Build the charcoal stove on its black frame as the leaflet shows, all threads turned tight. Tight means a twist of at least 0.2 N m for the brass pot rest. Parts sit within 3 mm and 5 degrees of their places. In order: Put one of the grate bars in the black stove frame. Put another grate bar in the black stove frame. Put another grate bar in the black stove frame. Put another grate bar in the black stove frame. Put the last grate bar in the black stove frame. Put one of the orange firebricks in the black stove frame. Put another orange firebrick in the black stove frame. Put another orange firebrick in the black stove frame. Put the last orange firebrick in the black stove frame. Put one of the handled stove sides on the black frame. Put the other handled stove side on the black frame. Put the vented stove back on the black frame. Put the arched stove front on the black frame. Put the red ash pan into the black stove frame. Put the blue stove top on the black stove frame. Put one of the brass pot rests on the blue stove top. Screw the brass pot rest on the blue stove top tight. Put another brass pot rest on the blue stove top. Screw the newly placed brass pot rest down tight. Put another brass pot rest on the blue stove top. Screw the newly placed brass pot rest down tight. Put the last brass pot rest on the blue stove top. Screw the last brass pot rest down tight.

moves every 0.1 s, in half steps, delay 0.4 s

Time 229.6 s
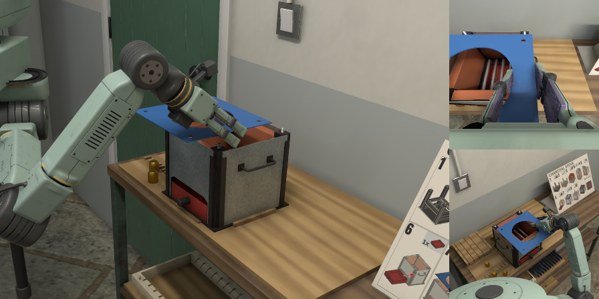C523 R507591495561564546560501420037e412620454

R509522507
R502520502
R498516498
R498514498
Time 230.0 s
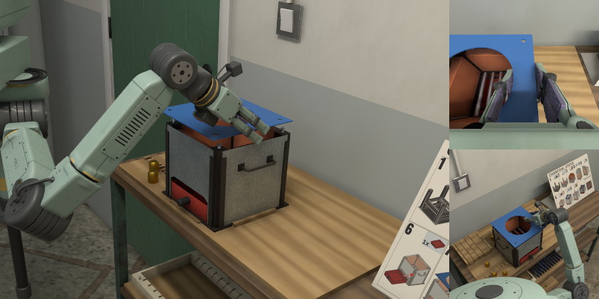C523 R519593503562564546559501419037e420620457

hold
hold
R498496500
hold
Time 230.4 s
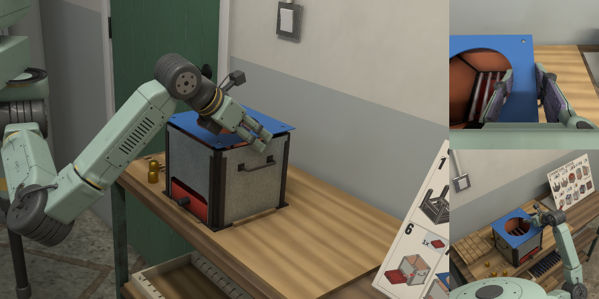C523 R520598504562563546559501419037e420623458

hold
R498500500
R500506500500500500511
hold
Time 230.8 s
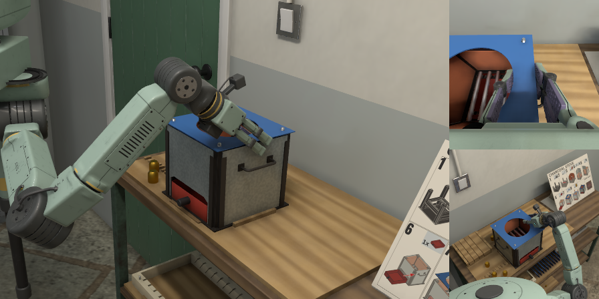C523 R520599504562563546559501419037e420624458

hold
hold
hold
hold
R485484489
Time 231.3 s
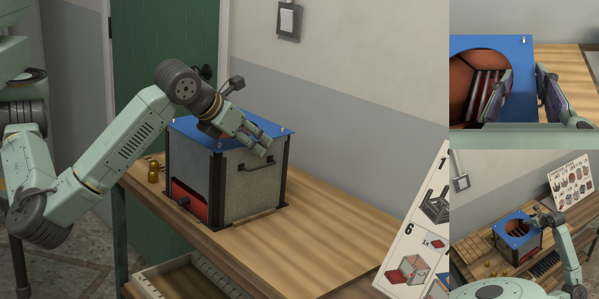C523 R520600504563563546559500419044e419625458

R468468478
R456454467
R452454467500500500494
R454458477498498502500
R457464491494498504500
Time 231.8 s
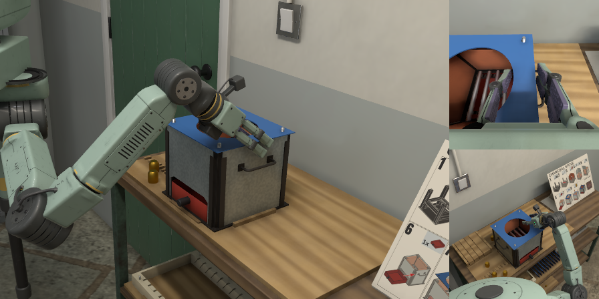C523 R519599503562563546559501419048e419624458

R458476525487494509500
R460488559481490511500
R462498585477488514500
R460502597473486518500
